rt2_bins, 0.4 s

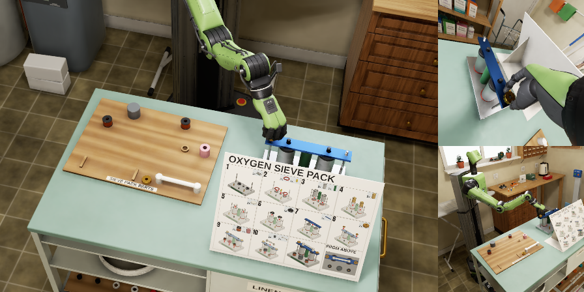R 711 -89 153, 0 0 -100, 99 16 0, 4, tips 0 33 124, 29 60 126, 7 45 70, -10 42 62. Base. Camera 1708 -687 1500, -58 25 -78, 35 94 4

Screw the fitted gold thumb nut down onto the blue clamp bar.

0 128 128 128 128 128 128 255 131 127 126 124 130 128 128 128 128 128 128 128 128 128 128
